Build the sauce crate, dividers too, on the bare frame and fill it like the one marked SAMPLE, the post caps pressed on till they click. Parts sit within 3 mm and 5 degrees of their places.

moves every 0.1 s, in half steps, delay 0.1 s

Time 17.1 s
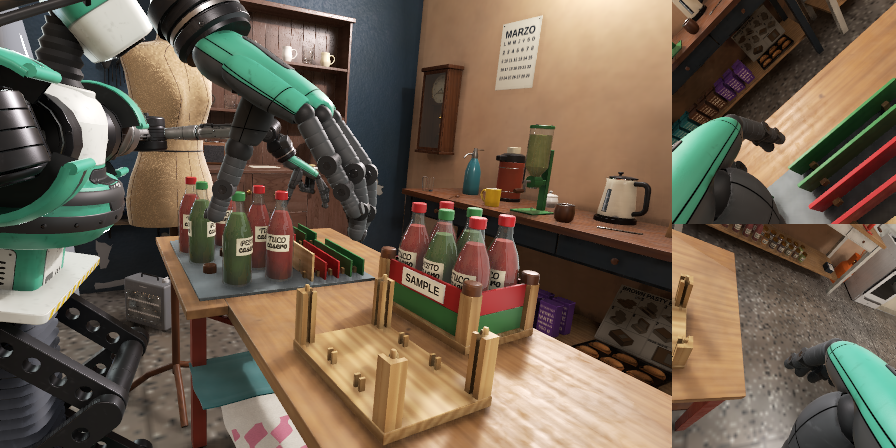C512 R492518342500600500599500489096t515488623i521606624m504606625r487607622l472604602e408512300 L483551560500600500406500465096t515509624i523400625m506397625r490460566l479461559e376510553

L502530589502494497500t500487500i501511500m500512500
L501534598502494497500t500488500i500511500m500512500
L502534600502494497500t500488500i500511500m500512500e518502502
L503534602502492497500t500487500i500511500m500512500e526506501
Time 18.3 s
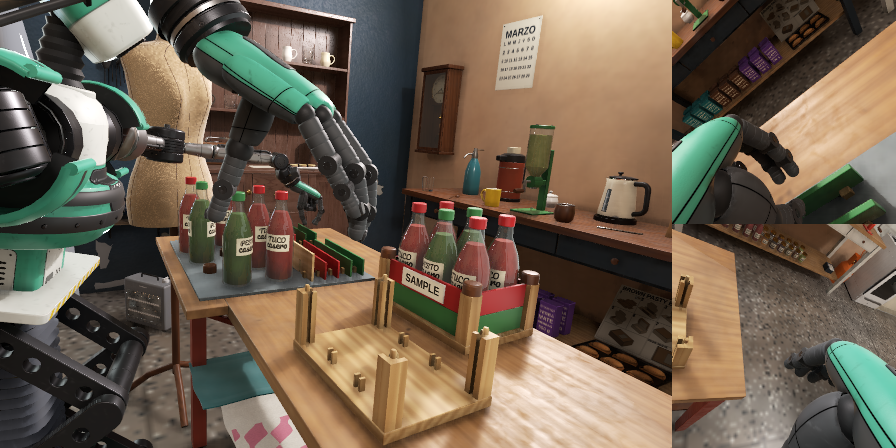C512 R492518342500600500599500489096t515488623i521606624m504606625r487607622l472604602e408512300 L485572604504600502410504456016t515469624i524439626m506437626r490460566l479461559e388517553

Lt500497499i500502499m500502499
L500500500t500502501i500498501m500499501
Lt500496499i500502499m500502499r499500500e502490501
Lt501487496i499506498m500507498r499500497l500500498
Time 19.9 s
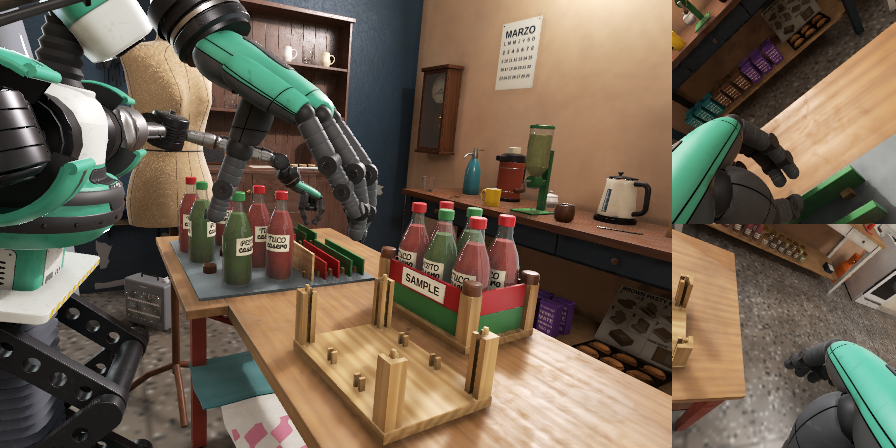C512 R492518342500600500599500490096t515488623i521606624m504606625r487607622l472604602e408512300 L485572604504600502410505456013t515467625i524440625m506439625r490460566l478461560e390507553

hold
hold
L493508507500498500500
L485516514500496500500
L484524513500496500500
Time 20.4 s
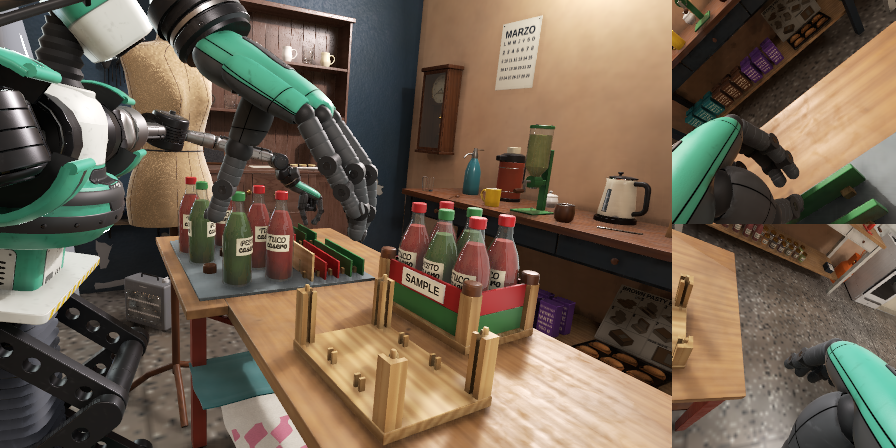C512 R492518342500600500599500489096t515488623i521606624m504606625r487607622l472604602e408512300 L484573605504600502411505456013t515467625i524440625m506439625r490460566l478461560e389508553

L489524509
L495524504500498500500
L499520502
L501518498
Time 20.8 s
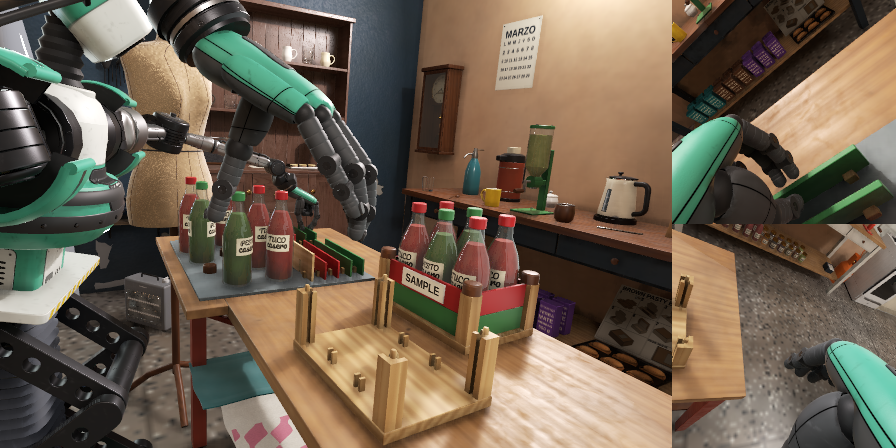C512 R492518342500600500599500489096t515488623i521606624m504606625r487607622l472604602e408512300 L482578606504600502411505454013t515467625i524440625m506439625r490460566l478461560e390509553

L500516500
hold
L500502500
hold
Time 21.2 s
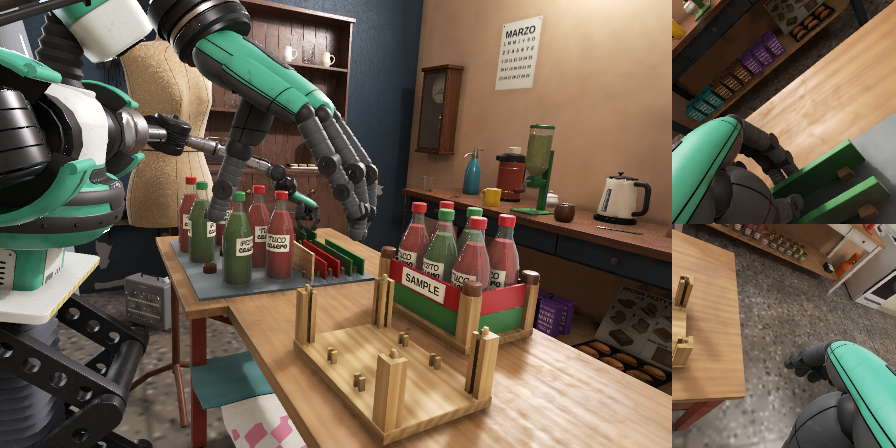C512 R492518342500600500599500489096t515488623i521606624m504606625r487607622l472604602e408512300 L483581606504600502411505454013t515467625i524440625m506439625r490460566l478461560e390510553

Lt500494500i500504500m500505500
hold
Lt500494500i500505500m500505500
Lt500494500i500505500m500505500
Lt500499500i500505500m500501500
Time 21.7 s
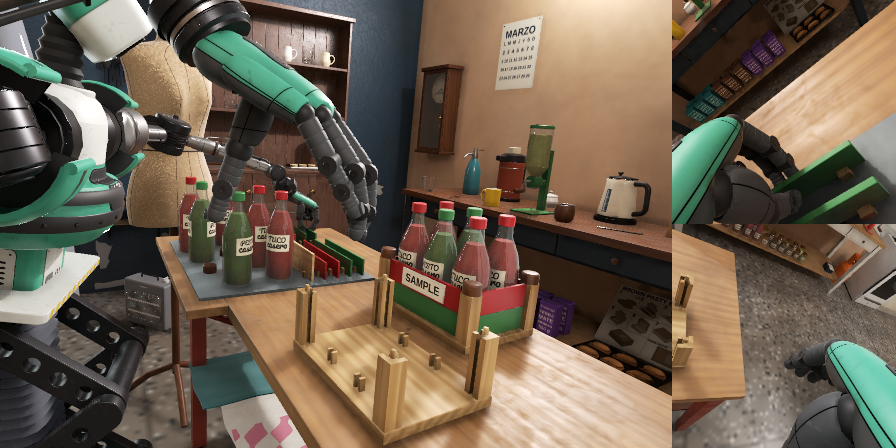C512 R492518342500600500599500489096t515488623i521606624m504606625r487607622l472604602e408512300 L483581606504600502411505454003t515462625i524444626m506444626r490460566l478461560e390510553

Lt500495498i500501499m500502499
Lt501490496i499502498m500503497r500499498l501500498
Lt501486495i498504498m500505497r500500497
Ll501500497
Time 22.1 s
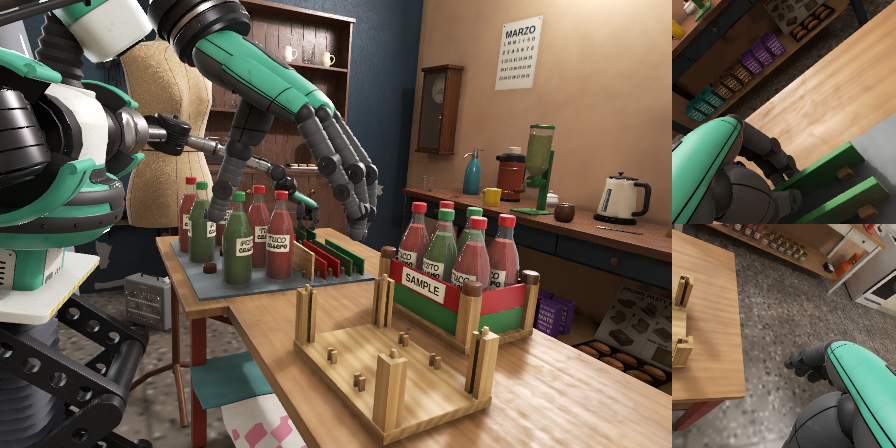C512 R492518342500600500599500490096t515488623i521606624m504606625r487607622l472604602e408512300 L483581606504600502411505454002t515461625i524444625m507444625r490460565l479461559e390510553

Li499506498m499506498r500500497
Lr500500497l501500497
Lm499506497r500500497
hold
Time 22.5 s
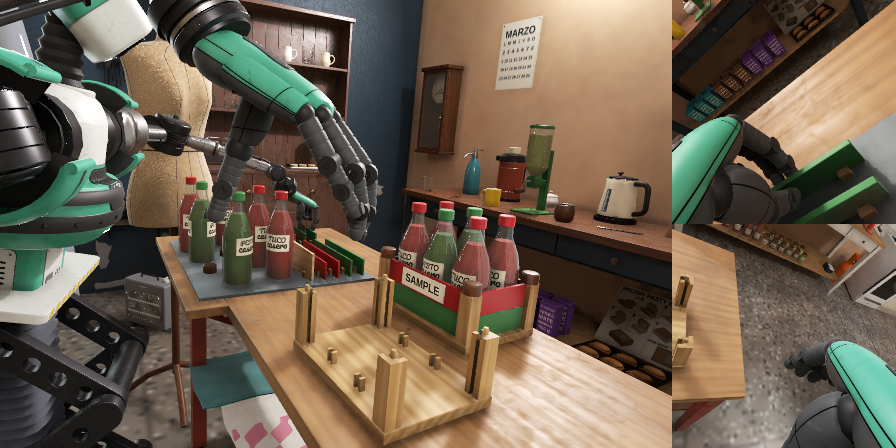C512 R492518342500600500599500490096t515488623i521606624m504606625r487607622l472604602e408512300 L483581606504600502411505454001t515461624i524444625m506444626r490460562l479461556e390510553

L500488500r500499497l500500498
L500466500
L502444489500502500500
L505430472500508500500r500499498l500499498
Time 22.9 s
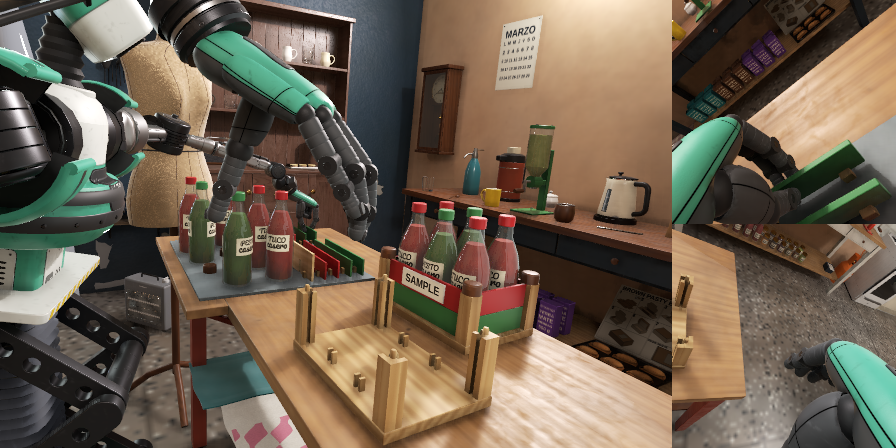C512 R492518342500600500599500489096t515488623i521606624m504606625r487607622l472604602e408512300 L483575606504600502411505454001t515461624i524444625m506444625r490460558l479461553e388508553

L507434447500514500500
L513448421501520498500
L517462400501526498500r500499499l500499499
L518468391500528500500
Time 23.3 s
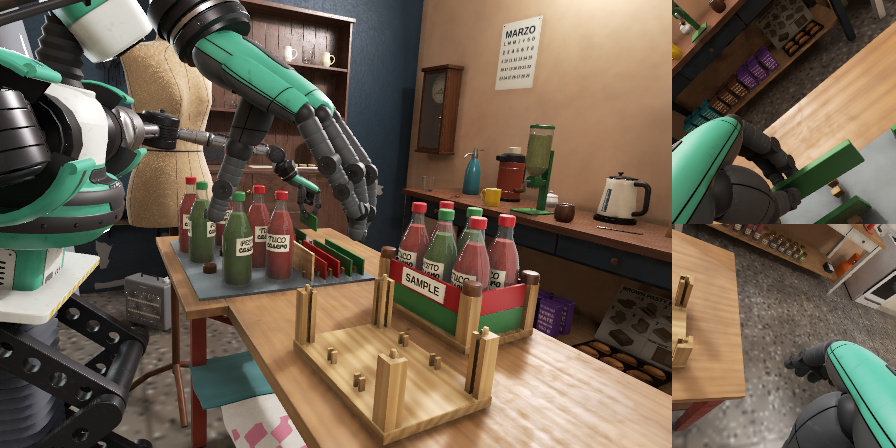C512 R492518342500600500599500489096t515488623i521606624m504606625r487607622l472604602e408512300 L485564591505600503406506466001t515461624i524444625m506444625r490459557l478459551e381507553

L518470391500528500500
L518470391500528500500r499499499l500499500
L517470390500528500500e496492502
L518470391500528500500e502490501
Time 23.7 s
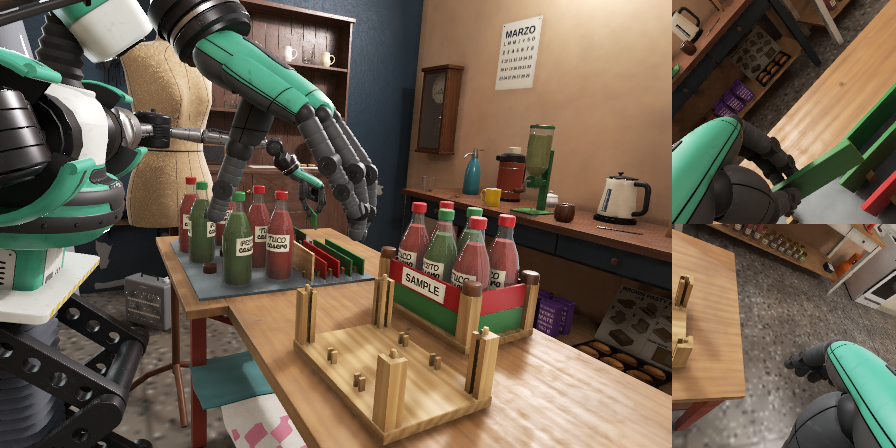C512 R492518342500600500599500489096t515488623i521606624m504606625r487607622l472604602e408512300 L488558571506600503402507483001t515461624i524444625m506444625r490458556l478458551e378507553

L518470391500530500500e511488502
L518472391499530502500e514488500
L518470391500528500500
L517474390500528500500
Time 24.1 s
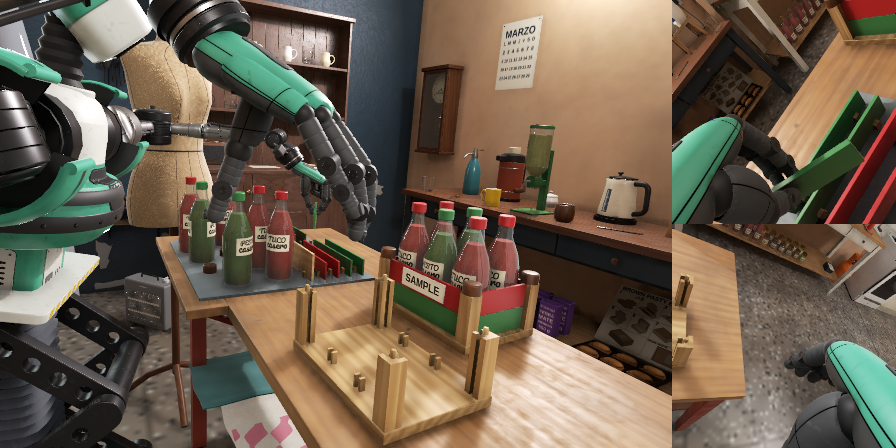C512 R492518342500600500599500489096t515488623i521606624m504606625r487607622l472604602e408512300 L492552549506600503400506504001t515461624i524444625m506444625r489457556l478458551e381504553

L517476390500528500500
L517478390500528500500
L520480390500528500500e543478498
L518484389500530500500e548476494
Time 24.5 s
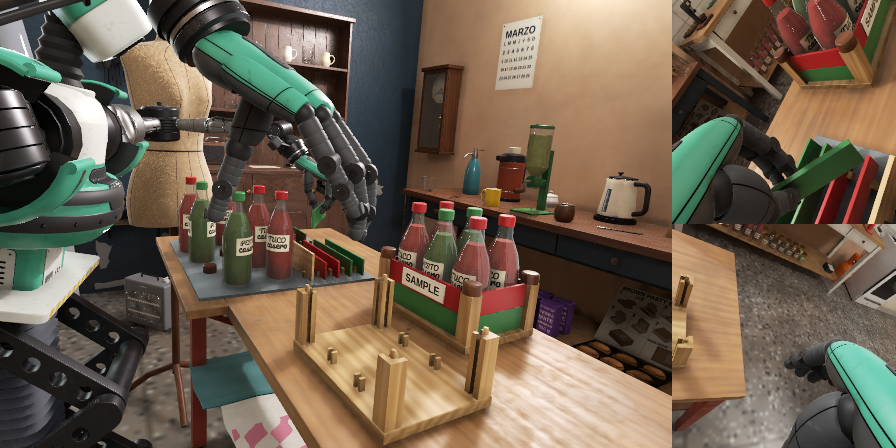C512 R492518342500600500599500490096t515488623i521606624m504606625r487607622l472604602e408511300 L495547524507600503404506526001t515461624i524444625m506444625r489457556l478458551e388501553

L518486389501530498500e550476491
L518490389501528498500e555478487
L520490390500528500500e559478485
L517492390500528500500e562478480
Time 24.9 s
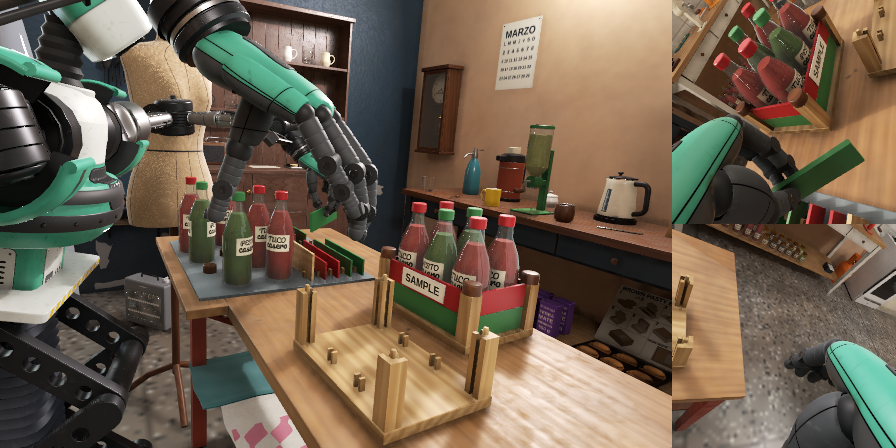C512 R492518342500600500599500489096t515488623i521606624m504606625r487607622l472604602e408512300 L499545501508600502411506545001t515461624i524444625m506444625r489457556l478458551e400496550

L518494389500530500500e565480476
L518496389501530498500e569480470
L518498389501528498500
L518498389500528500500
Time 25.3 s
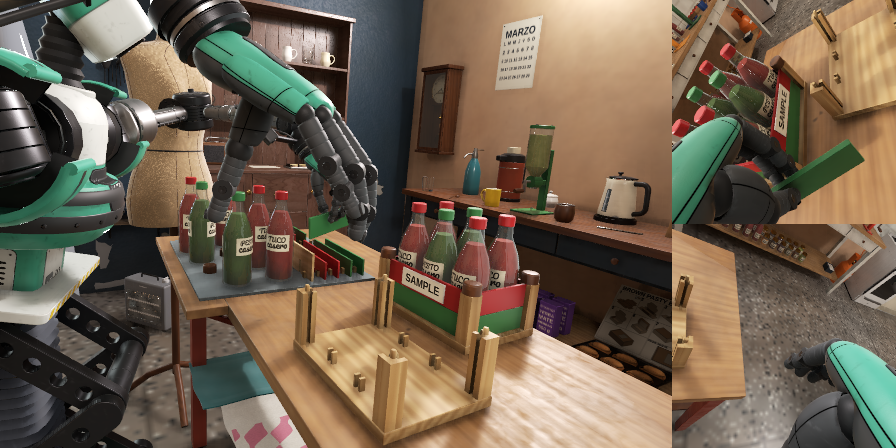C512 R492518342500600500599500489096t515488623i521606624m504606625r487607622l472604602e408512300 L502544481509600502421505561001t515461624i524444625m506444625r489457556l478458551e414492544

L518500389498528499500
L518500389499528497500e571494449
L517500390501528498500e567490444
L518498389501530498500e571498435
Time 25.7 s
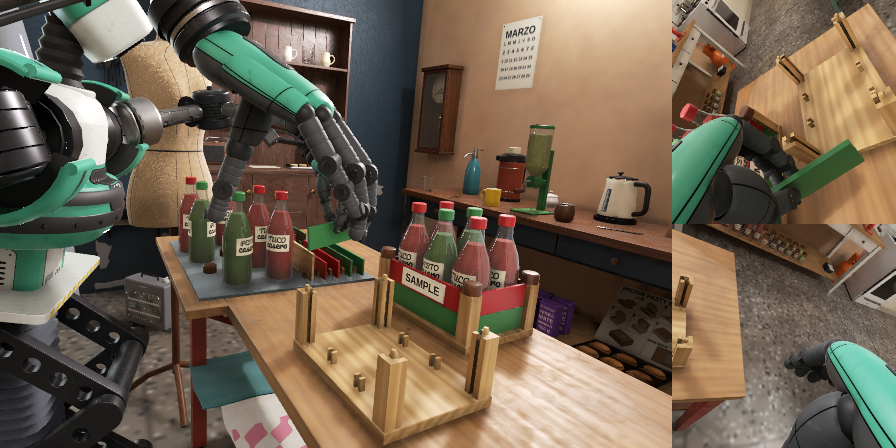C512 R492518342500600500599500490096t515488623i521606624m504606625r487607622l472604602e408512300 L506544455509600501436505577001t515461624i524444625m506444625r489457556l478458551e429491533

L517504393501528498500e567510434
L516514402500526500500e557514437
L512524426498518499500
L507538458498510499500
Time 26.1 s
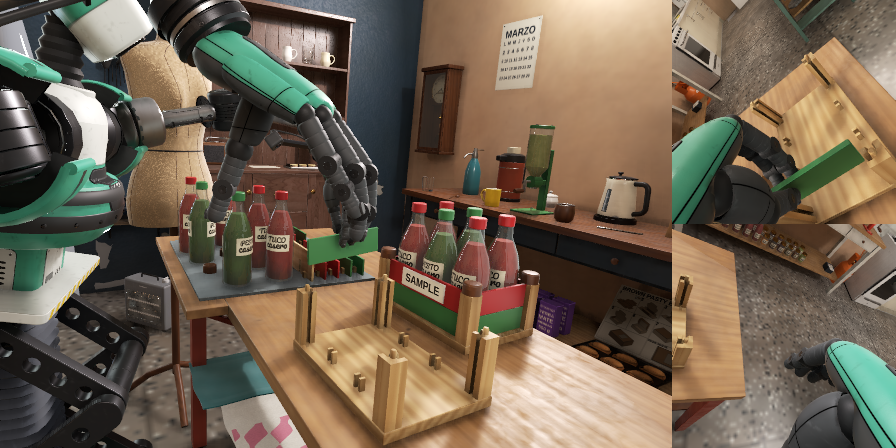C512 R492518342500600500599500489096t515488623i521606624m504606625r487607622l472604602e408512300 L509546436509600500450504587001t515461624i524444625m506444625r489457556l478458551e441493520

L503532485499504497500
L498518499
hold
L499500502
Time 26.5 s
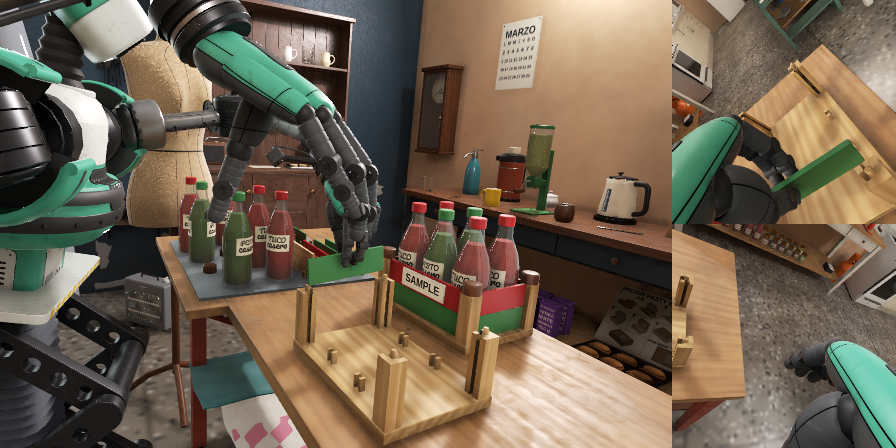C512 R492518342500600500599500490096t515488623i521606624m504606625r487607622l472604602e408512300 L510551433510600500453505588001t515461624i524444625m506444625r489457556l478458551e442495519

hold
L501498503i498507497m500505498
L502494511502498501500
L503492517503496499500
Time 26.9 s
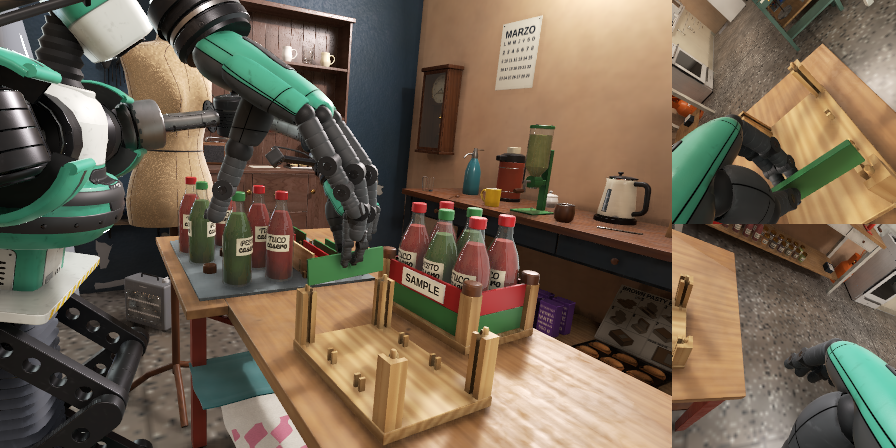C512 R492518342500600500599500489096t515488623i521606624m504606625r487607622l472604602e408512300 L510551433510600500453504588001t515461624i523445625m506444625r489457556l478458551e442495519

L504490519503496499500
L503494514
hold
hold
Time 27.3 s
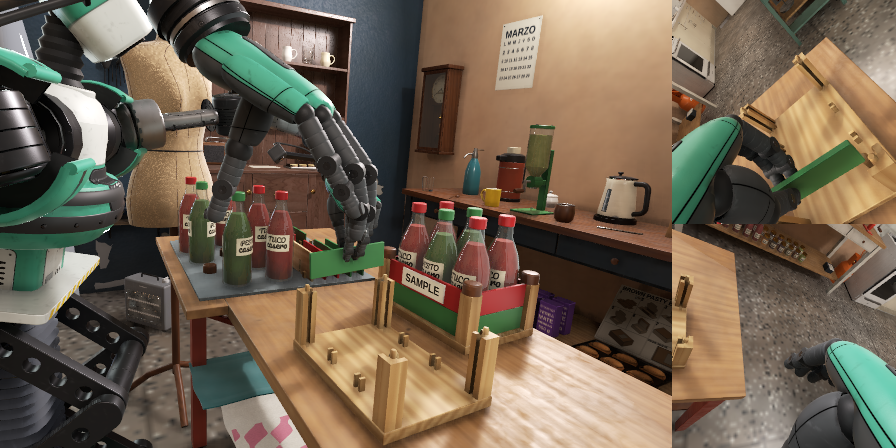C512 R492518342500600500599500489096t515488623i521606624m504606625r487607622l472604602e408512300 L511550436510600502451503587001t515461624i523445625m507444625r489457556l478458551e441495520

L500498500
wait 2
L498506499501498498500
L498512499502498497500
L498514499
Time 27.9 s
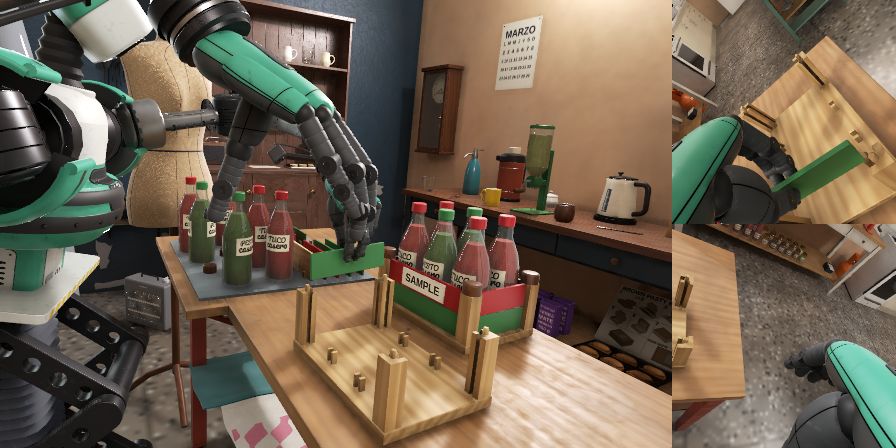C512 R492518342500600500599500489096t515488623i521606624m504606625r487607622l472604602e408512300 L511551436511599502450503587001t515461624i523445625m507444625r489457556l478458551e441494520

L500512500
L500512500
L500512500500498500500
L500512500t502489496i499506498
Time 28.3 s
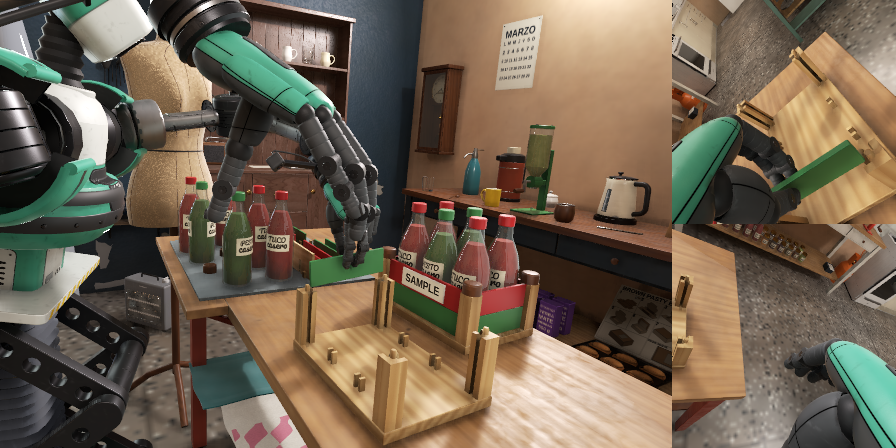C512 R492518342500600500599500489096t515488623i521606624m504606625r487607622l472604602e408512300 L511554436511599503450503586001t515461624i523445625m507444625r489457556l478458551e441495520

L500512500
L499510502e501498498
L499510502
L498508499
